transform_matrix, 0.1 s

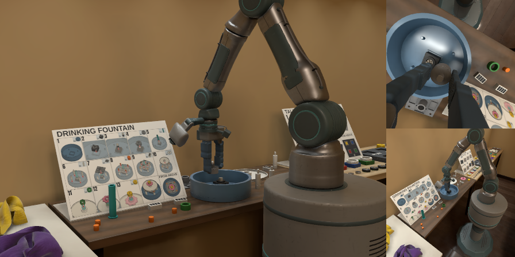R 448 20 107, 0 0 -100, -1 100 0, 40. Base. Camera -618 1073 470, 73 -67 -14, -68 -74 -1
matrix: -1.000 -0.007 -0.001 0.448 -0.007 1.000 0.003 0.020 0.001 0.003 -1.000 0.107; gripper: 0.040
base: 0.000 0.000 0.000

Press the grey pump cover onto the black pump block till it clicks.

matrix: -1.000 -0.007 -0.001 0.448 -0.007 1.000 -0.009 -0.014 0.001 -0.009 -1.000 0.093; gripper: 0.001
